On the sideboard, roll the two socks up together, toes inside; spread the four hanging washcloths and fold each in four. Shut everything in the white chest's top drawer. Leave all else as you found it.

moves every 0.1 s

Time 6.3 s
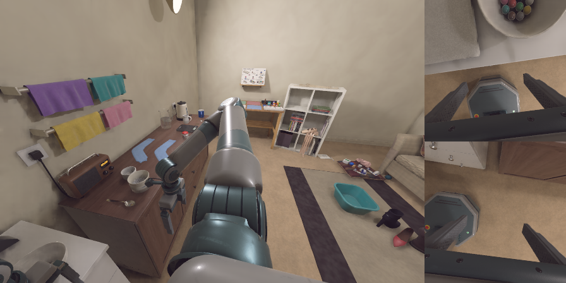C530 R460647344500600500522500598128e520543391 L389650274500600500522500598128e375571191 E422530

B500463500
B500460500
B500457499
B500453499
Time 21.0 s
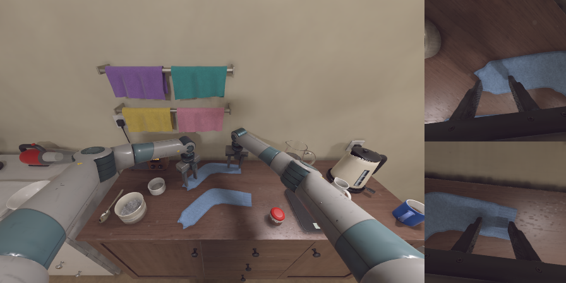C535 R534664414500599514600501494060e573591329 L467664386500600500566500576060e405576331 E500535

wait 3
L501498499
R501499498
L501498499
hold
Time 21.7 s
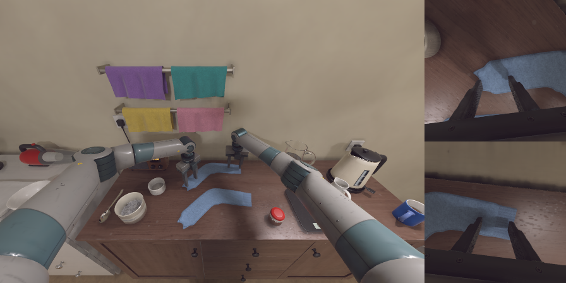C535 R535664414500599514600501494060e574591329 L468664386500600500566500576060e405576332 E500535

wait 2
R500500499 L500501499
R501501499 L500503499
R500502499 L500504499
R500502499 L501504499
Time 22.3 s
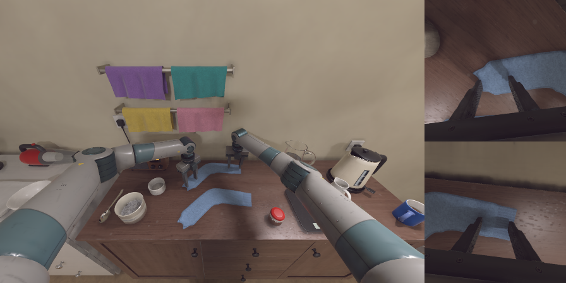C535 R535665415500599514600501494060e573591329 L468665386500600500566500576060e405576331 E500535

R500502499 L501504499
R501502499 L500505499
R501502499 L500505499
R500502499 L500504499
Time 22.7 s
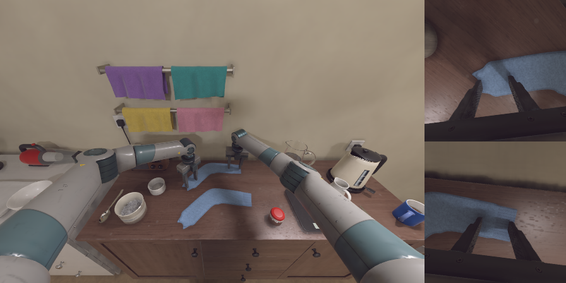C535 R535666415500599514600501494060e573592329 L468667386500600500566500576060e406577331 E500535

R500502499 L500504499
R500502499 L500504499
R500502499 L500505498
L500505498
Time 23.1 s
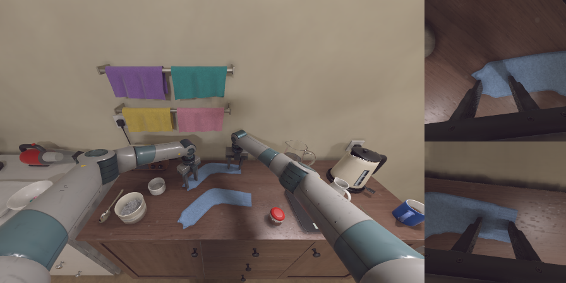C535 R535667415500599514600501494060e572592329 L468669386500600500566500576060e406578331 E500535

R500501499
hold
hold
L500505498
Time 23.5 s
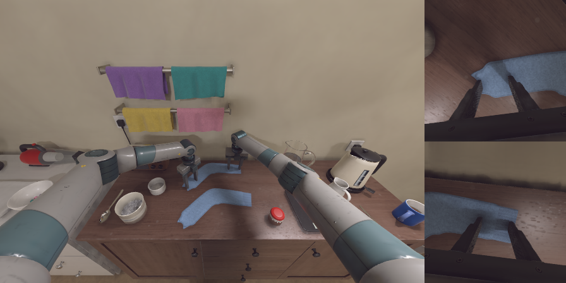C535 R535668415500599514600501494060e571592329 L468669387500600501566499576060e406578332 E500535

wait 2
R500500499
R500501499 L500504498
R501502499
R501503500 L500503498
R500503500
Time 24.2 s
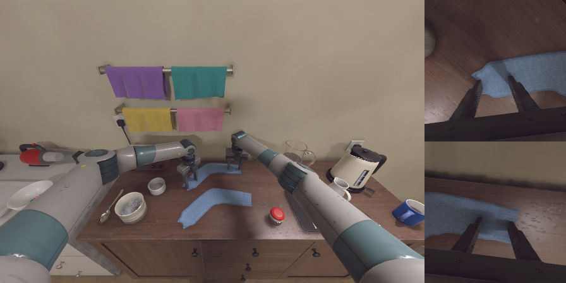C535 R535668415500599514600501494060e571592329 L468669387500600501566500576060e406578332 E500535

R500503499
hold
R500502499 L500504498
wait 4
R500502499500500500497 L500504498499500500497
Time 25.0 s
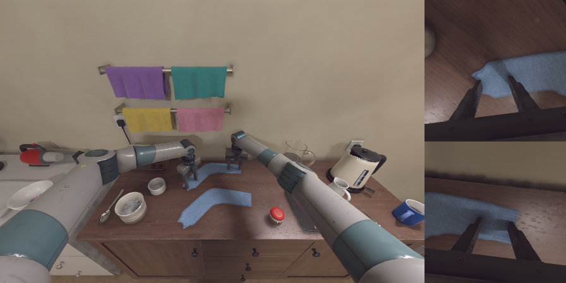C535 R535668416500599514600500494060e570592330 L468669387500600501566499576060e406578332 E500535

R500502499500500500508
R500502499500500500497 L500504498500500500497
hold
R500502499500500500497 L499504498499500500497
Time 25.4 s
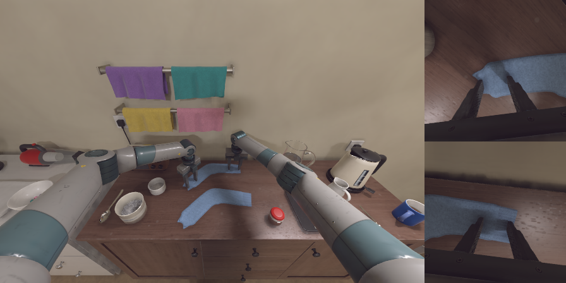C535 R535668416501599514600500494054e570592330 L468669387500600501566499575054e406578332 E500535

hold
R500502498501500501497 L500504498499500501497
L500504498500500501500
R501503498500500500497 L499504498500500501497
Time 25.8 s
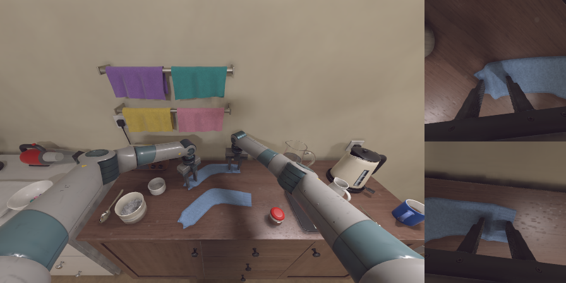C535 R535668416500599514600501494049e571592329 L468669387500600500566500575049e406578332 E500535

hold
R500502499500500500497 L499504498499500500497
hold
R500502498500500500497 L499505498499500500497
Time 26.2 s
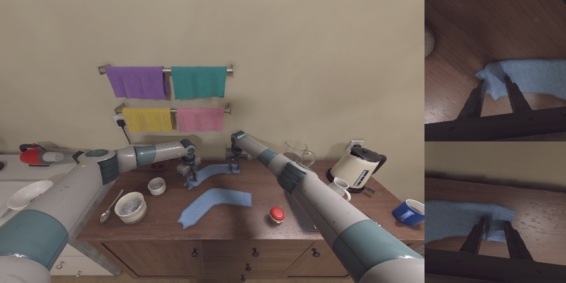C535 R535668416501599514600500494043e571592329 L468669387500600501566499575043e406578332 E500535

hold
R500503498500500500497 L499504498500500501497
hold
R501502499500501501497 L499504498500500501497
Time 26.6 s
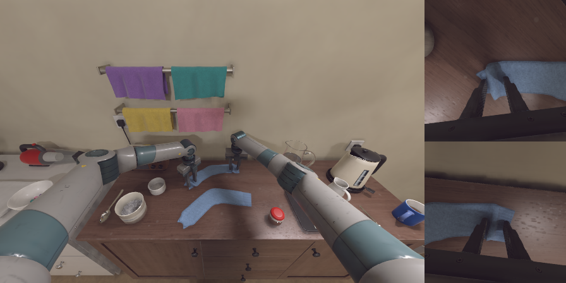C535 R535668416501599514600500494038e571592329 L468669387500600501566499575038e406578332 E500535

hold
R501502499500500500497 L499505498499500500497
hold
R500503498500500500497 L498504497499500500497
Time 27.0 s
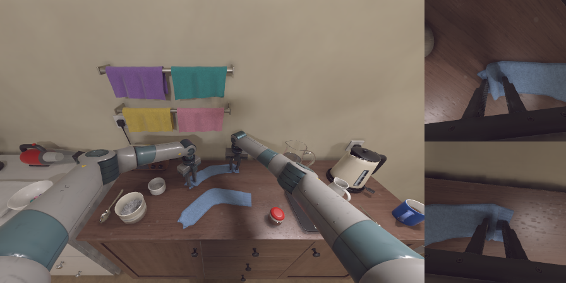C535 R535668416500599514600500494032e571592329 L468669387500600501566499575033e406578332 E500535

hold
R500502498500500500497 L498504497499499501497
L499505498
R501502499500500500497 L499505498500500501497
